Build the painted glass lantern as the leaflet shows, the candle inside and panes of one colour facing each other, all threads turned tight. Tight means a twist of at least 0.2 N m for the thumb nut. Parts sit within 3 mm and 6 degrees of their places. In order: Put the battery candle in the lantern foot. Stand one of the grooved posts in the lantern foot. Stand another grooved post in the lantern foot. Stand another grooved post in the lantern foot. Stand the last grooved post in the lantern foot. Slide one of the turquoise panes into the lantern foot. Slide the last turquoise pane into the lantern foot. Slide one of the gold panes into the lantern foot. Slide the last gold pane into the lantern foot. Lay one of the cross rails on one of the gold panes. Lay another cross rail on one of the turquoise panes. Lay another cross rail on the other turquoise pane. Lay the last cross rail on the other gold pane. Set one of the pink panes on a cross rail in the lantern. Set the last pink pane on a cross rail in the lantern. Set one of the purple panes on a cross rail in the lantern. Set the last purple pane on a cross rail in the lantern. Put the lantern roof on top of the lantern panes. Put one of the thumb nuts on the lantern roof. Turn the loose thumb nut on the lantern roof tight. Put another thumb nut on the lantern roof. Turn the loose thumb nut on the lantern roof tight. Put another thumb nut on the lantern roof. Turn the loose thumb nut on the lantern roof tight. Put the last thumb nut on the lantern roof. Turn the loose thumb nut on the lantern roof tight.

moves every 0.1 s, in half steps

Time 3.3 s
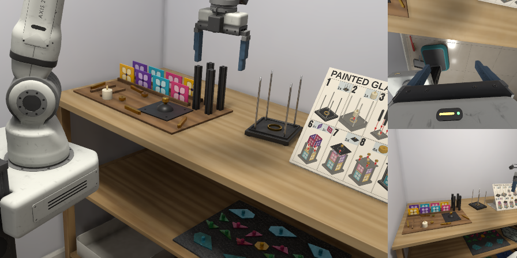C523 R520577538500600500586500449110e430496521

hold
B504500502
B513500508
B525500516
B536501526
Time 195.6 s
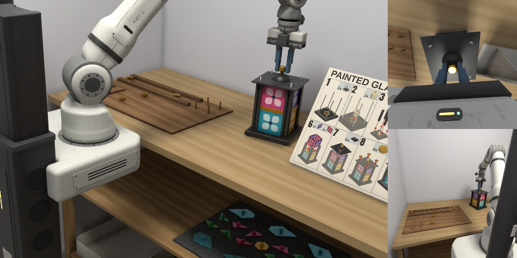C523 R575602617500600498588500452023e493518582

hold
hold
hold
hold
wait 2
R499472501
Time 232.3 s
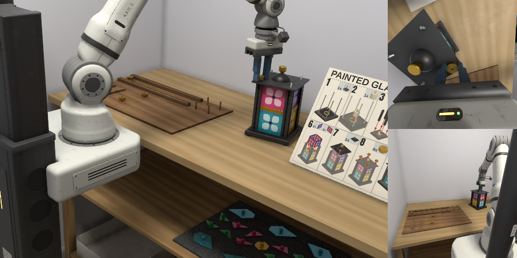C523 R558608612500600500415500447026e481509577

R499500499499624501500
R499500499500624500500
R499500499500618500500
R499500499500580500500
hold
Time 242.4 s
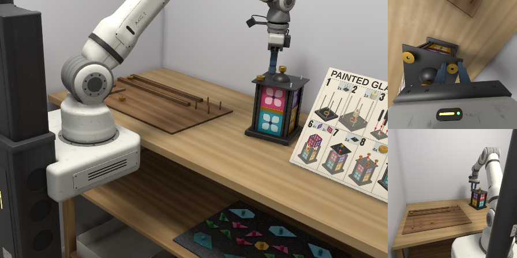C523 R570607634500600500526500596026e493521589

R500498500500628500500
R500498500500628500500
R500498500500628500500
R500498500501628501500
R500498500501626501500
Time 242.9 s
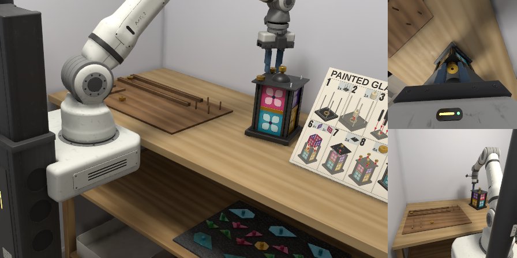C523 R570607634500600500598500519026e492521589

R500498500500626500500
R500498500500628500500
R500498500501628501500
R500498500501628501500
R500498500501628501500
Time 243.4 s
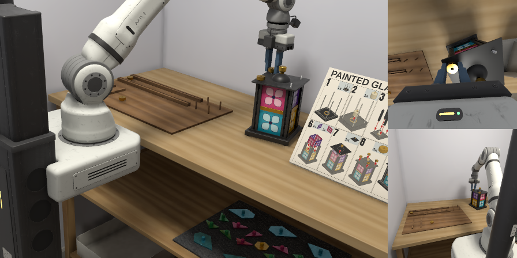C523 R570607634501600500561500421026e492521589

R500498500501628501500
R500498500501628501500
R500498500501628501500
R500498500501628501500
R500498500500628500500
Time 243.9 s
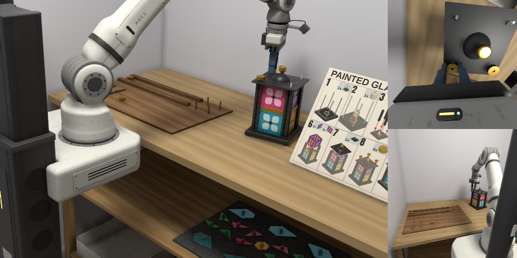C523 R570607634500600500457500410026e493521589

R500498500500628500500
R500498500500628500500
R500498500500628500500
R500498500500626500500
R500498500500626500500
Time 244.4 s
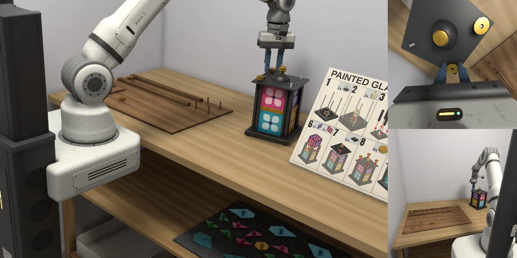C523 R570608634500600500401500488026e493521589

R500498500500628500500
R500500500500620500510
R500500500500578500507
R500500500500534500500
hold
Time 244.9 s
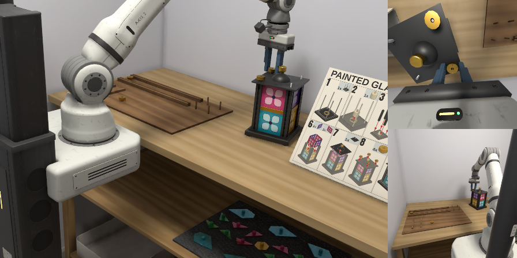C523 R570608634500600500429500570033e493521589

R500500500
hold
hold
R500498500500452500500
R500498500500406500500
R500498500500380500500
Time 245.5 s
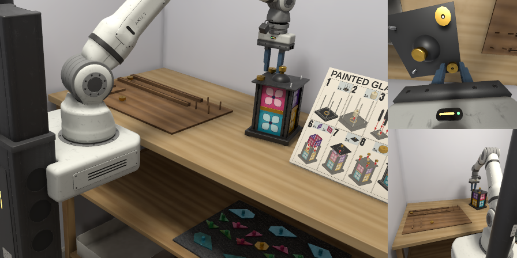C523 R570607634500600500411500546033e493521589

R500500500500378500500
R499500499500378500500
R499500499500378500500
R500498500500378500500
R500498500500378500500
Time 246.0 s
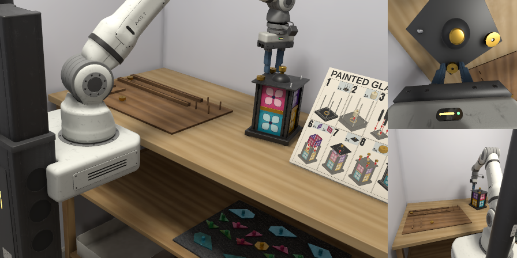C523 R570607634500600500416500445033e493521589

R500500500500378500500
R500500500500378500500
R500500500500378500500
R500500500500378500500
R499498499500380500500
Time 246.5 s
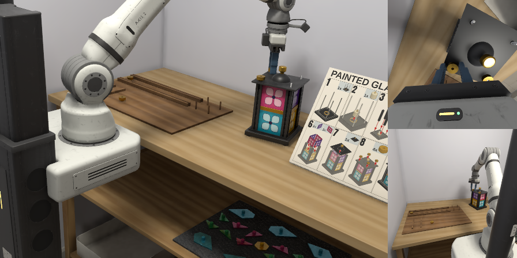C523 R570607634500600500507500400033e493521589

R499498499500380500500
R500498500500378500500
R500500500500378500500
R500500500500378500500
R500500500500378500500
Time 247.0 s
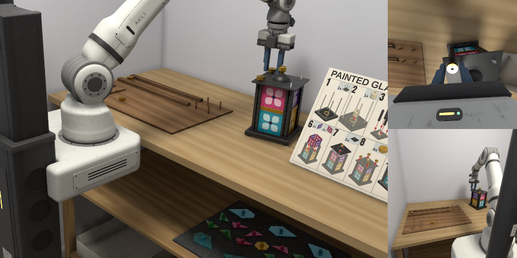C523 R570607634500600500590500457033e493521589

R500498500500378500500
R500498500501378499500
R500498500501378499500
R499500499500378497500
R500500500499378499500
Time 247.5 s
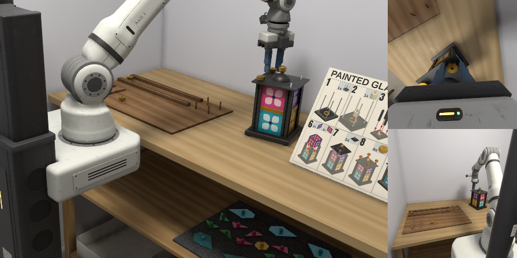C523 R570607634500600500582500558033e493521589

R500500500500378500500
R500500500500380500500
R501500499500388500467
R500498500500426500500
R500498500500468500500
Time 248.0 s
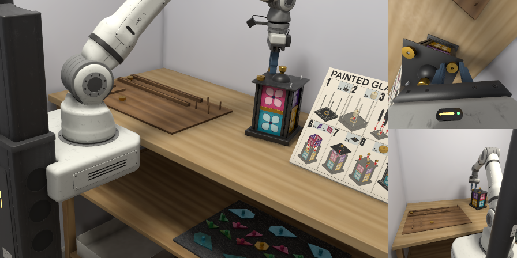C523 R570607634500600500502500600029e493521589

hold
hold
hold
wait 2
R500500500501546499500
R500500500500594500500
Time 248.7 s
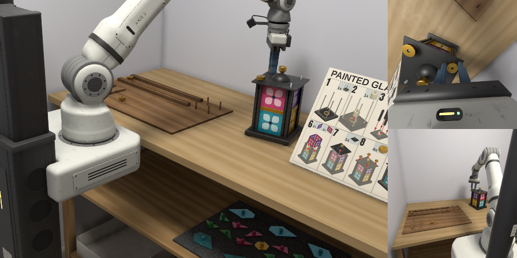C523 R570607634500600500509500600026e493521589

R500500500500620500500
R500500500500622500500
R500500500500622500500
R500500500500622500500
R500500500500622500500
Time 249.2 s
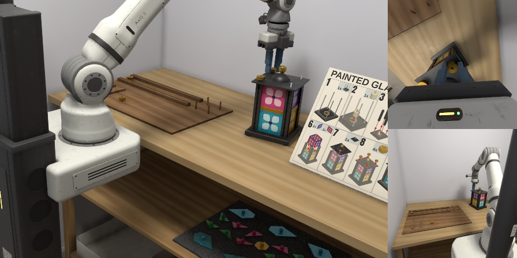C523 R570607634500600500591500542026e493521589

R500500500500622500500
R501500501500622500500
R501500501501622501500
R501500501501622501500
R501500501500622500500
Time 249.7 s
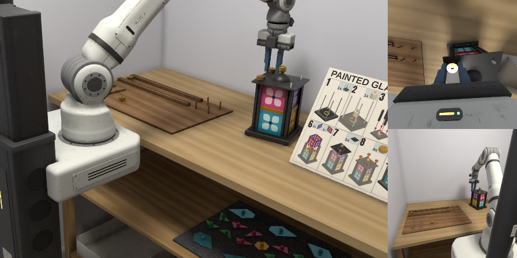C523 R570607634500600500581500441026e493521589

R501500501500622500500
R501500501500622500500
R501500501500622500500
R501500501501622501500
R501500501501622501500
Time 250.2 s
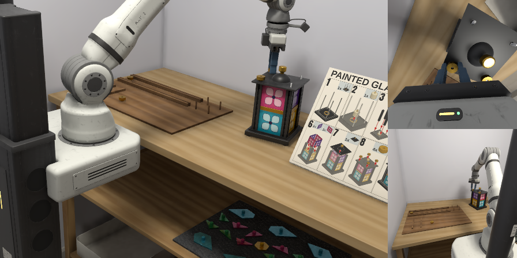C523 R570607634500600500489500401026e493521589

R503500500500622500500
R501500499500622500500
R501500499500622500500
R501500499500622500500
R501500499500620500500
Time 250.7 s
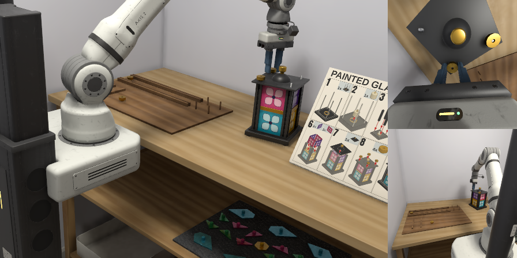C523 R570607634500600500412500452026e493521589

R501500499500622500500
R501500499500622500500
R500500500500622500500
R500500500500614500510
R500500500500574500507
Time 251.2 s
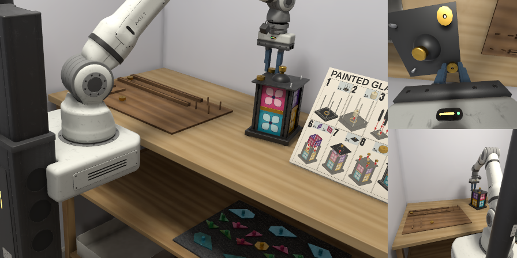C523 R570607634500600500420500560026e493521589

R500500500500532500500
hold
hold
hold
hold
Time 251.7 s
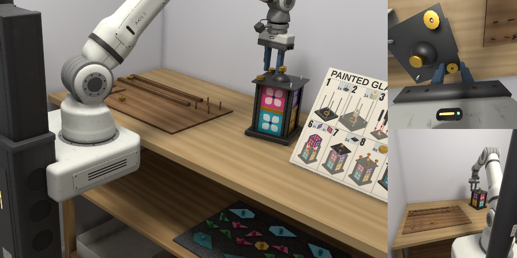C523 R570607634500600500429500570034e493521589

hold
hold
hold
R499498499500452500500
R499498499500406500500
R500498500500380500500
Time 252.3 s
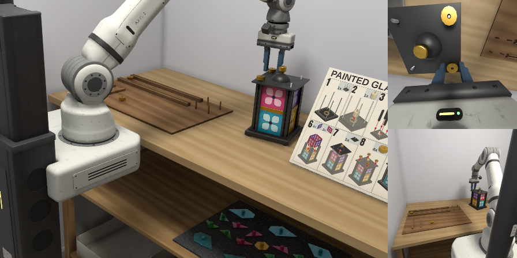C523 R570607634500600500407500536033e492521589

R500500500500378500500
R500500500500378500500
R500500500500378500500
R500500500500378500500
R500500500500378500500
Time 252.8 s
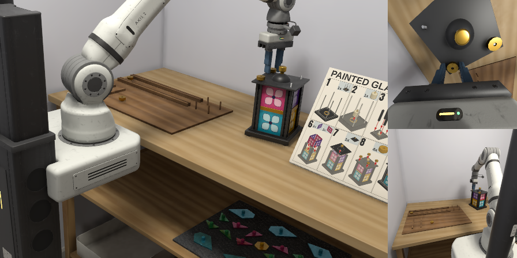C523 R570607634500600500423500436033e493521589

R500500500500380500500
R500498500500380500500
R500500500500378500500
R500500500500378500500
R499500499500378500500
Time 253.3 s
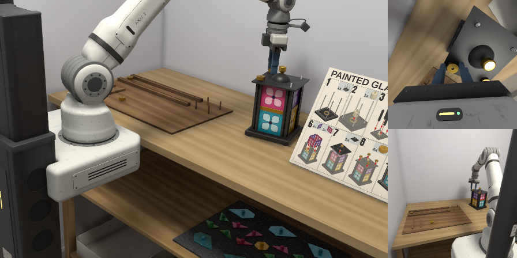C523 R570607634500600500517500401033e493521589

R499498499500378500500
R500498500501378499500
R500500500501378499500
R501500499500378500500
R501500499499378499500
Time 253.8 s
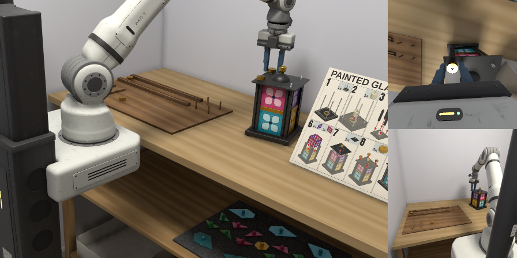C523 R570607634500600500594500467033e493521589

R500500500499378499500
R497500500500378500500
R499498499500378500500
R501500499500380500500
R500498500501380499500
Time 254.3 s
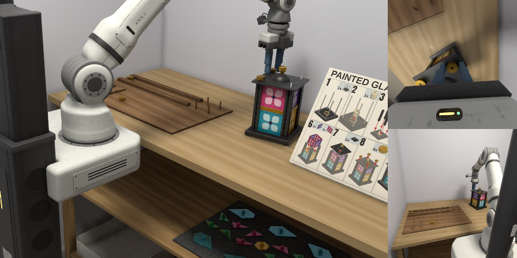C523 R570607634500600500576500565033e493521589

R499500501501378499500
R500498500500378500500
R500500500500386500467
R500500500500426500500
R499500499500468500500
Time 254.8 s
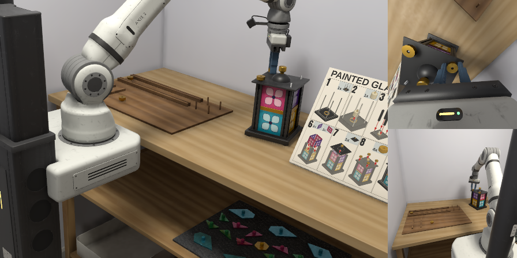C523 R570607634500600500500500600026e493521589

hold
hold
hold
R500500500500548500500
R500500500500594500500
R500500500500620500500
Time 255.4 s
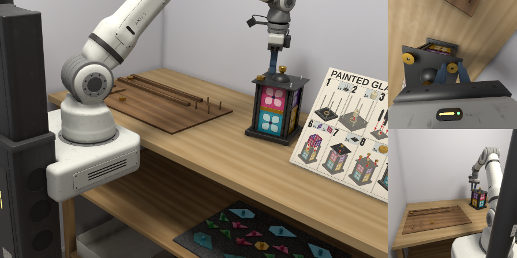C523 R570607634500600500529500596026e493521589

R500500500500622500500
R500500500500622500500
R500500500500622500500
R500500500500622500500
R500500500500622500500
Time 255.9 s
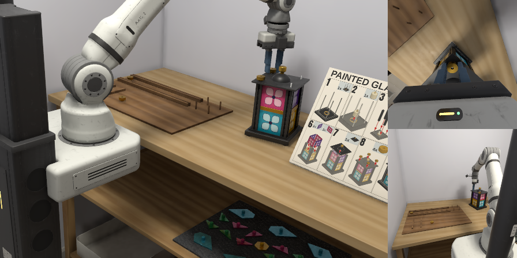C523 R570607634500600500598500522026e493521589

R500500500500622500500
R500500500500622500500
R501500501501622501500
R501500501501622501500
R501500501501622501500
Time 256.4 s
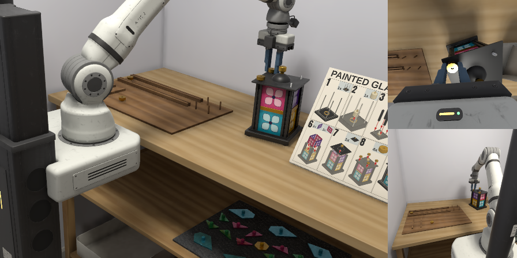C523 R570607634500600500567500426026e492521589

R501500501501622501500
R501500501501622501500
R501500501500622500500
R500500500500622500500
R500500500500622500500
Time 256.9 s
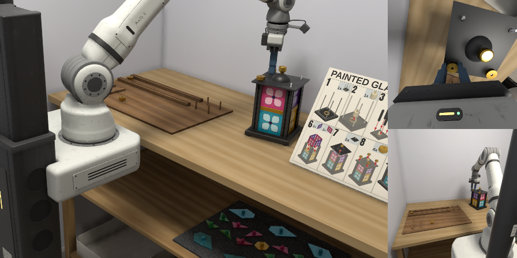C523 R570608634500600500468500405026e493521589

R500500500500622500500
R500500500501622501500
R500500500501622501500
R500500500500622500500
R500500500500620500500
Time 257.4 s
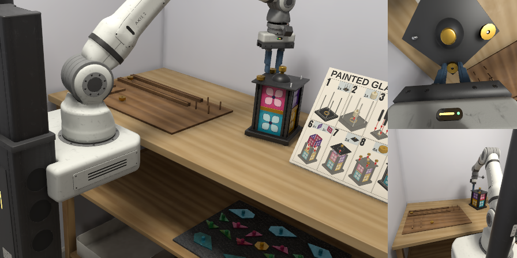C523 R570608634500600500402500481026e493521589

R500500500500620500500
R500500500500622500500
R500500500500616500510
R500500500500576500507
hold
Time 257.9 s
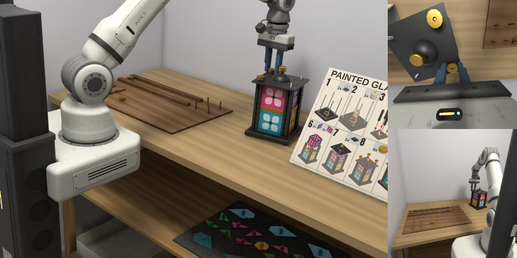C523 R570608634500600500425500566026e493521589

hold
R500498500500500500500
hold
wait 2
R500500500500452500500
R500500500500406500500
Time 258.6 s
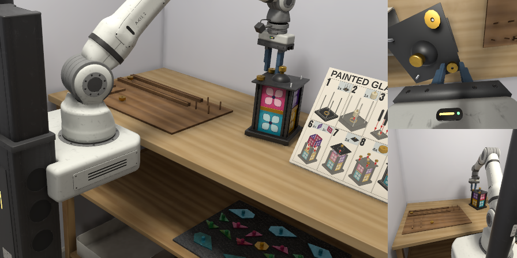C523 R570608634500600500422500563033e493521589

R499500499500380500500
R499500499500380500500
R500498500500378500500
R500500500500378500500
R500500500500378500500
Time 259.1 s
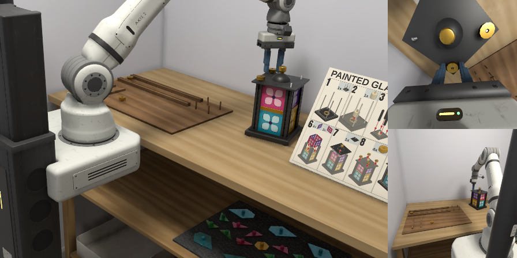C523 R570608634500600500407500464033e493521589

R500500500500378500500
R501498499500378500500
R500500500500378500500
R500500500500378500500
R500500500500378500500
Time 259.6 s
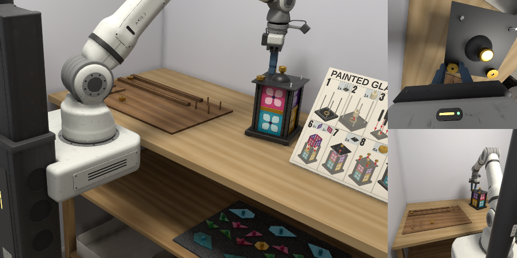C523 R570608634500600500486500401033e493521589

R499498499500378500500
R499498499500380500500
R500498500501380499500
R500500500501378499500
R500500500500378500500
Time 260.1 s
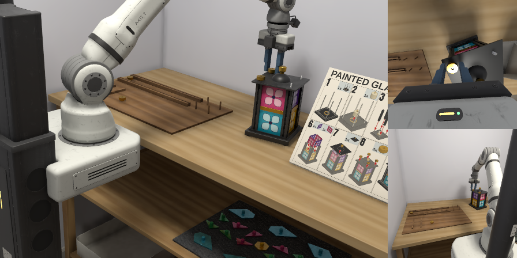C523 R570607634500600501579500439033e493521589

R499500499499378499500
R500500500499378499500
R500500500500378500500
R500500500500378500500
R500500500500378500500
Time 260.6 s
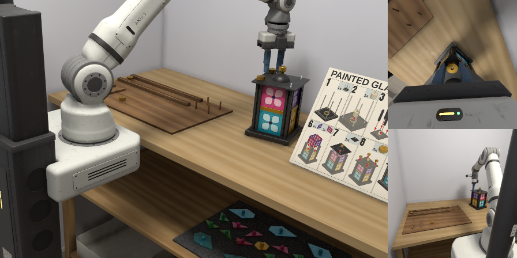C523 R570608634500600500592500539033e493521589

R500498500501378499500
R500498500501378499500
R501500499500380500500
R499500499499386499467
R500500500500426500500
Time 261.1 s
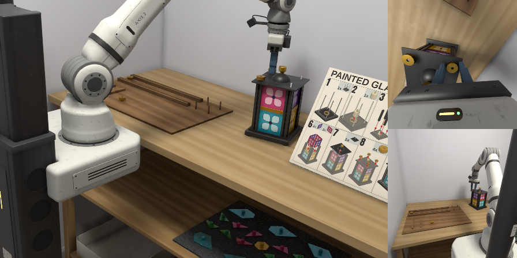C523 R570608634500600500513500599033e493521589

R500498500500468500500
hold
hold
hold
R500498500500548500500
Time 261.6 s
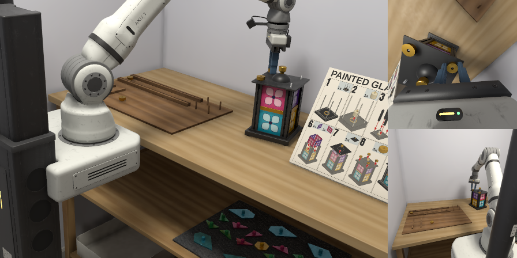C523 R570608634500600500499500600025e493521589

R500500500500596500500
R500500500500620500500
R500498500500622500500
R500498500500622500500
R500500500500622500500
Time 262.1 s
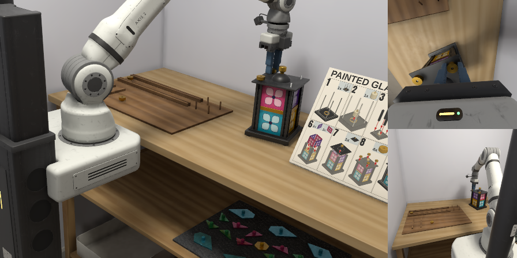C523 R570608634500600500580500560025e493521589

R500500500500622500500
R500500500500622500500
R500500500500622500500
R500498500500622500500
R500498500500622500500
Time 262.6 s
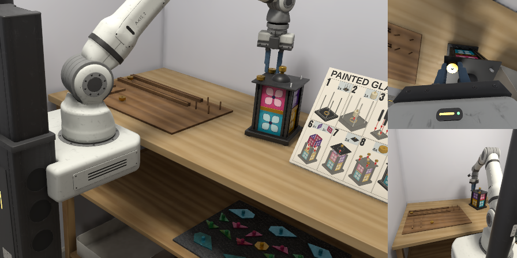C523 R570608634500600500591500460025e493521589

R500500500500622500500
R500500500501622501500
R500500500501622501500
R500500500500622500500
R500500500500620500500
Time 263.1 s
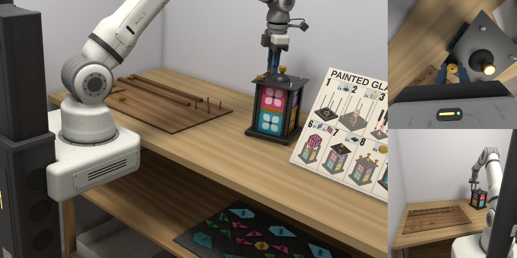C523 R570608634500600500510500400025e493521589

R500500500500620500500
R500500500501622501500
R500500500501622501500
R500500500500622500500
R500500500500622500500
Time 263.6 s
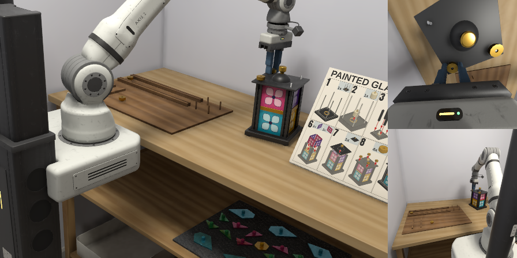C523 R570608634500600500425500434025e493521589

R500500500500622500500
R500500500500622500500
R500500500500622500500
R500500500500622500500
R500500500500614500510
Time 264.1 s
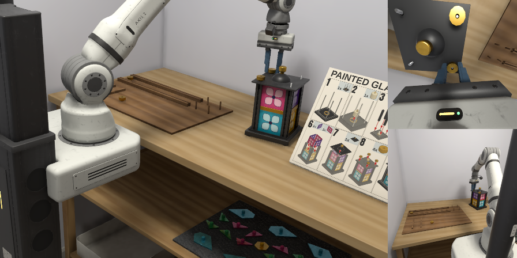C523 R570608634500600500410500543025e493521589

R500500500500576500508
hold
hold
R500498500
hold
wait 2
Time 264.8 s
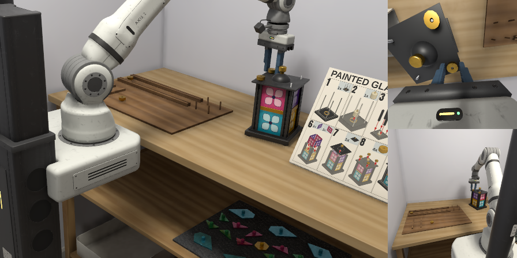C523 R570608634500600500429500570033e493521589

R500500500500454500500
R500500500500406500500
R500500500500380500500
R500500500500378500500
R500498500500378500500
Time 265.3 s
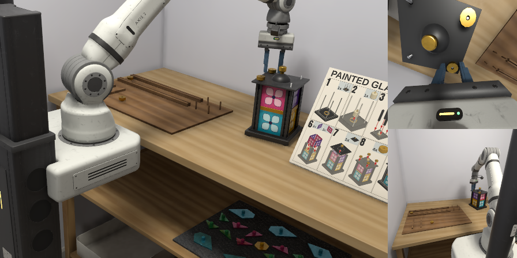C523 R570608634500600500400500505033e493521590

R500498500500378500500
R499498499500380500500
R499500499500380500500
R500500500500378500500
R500500500500378500500
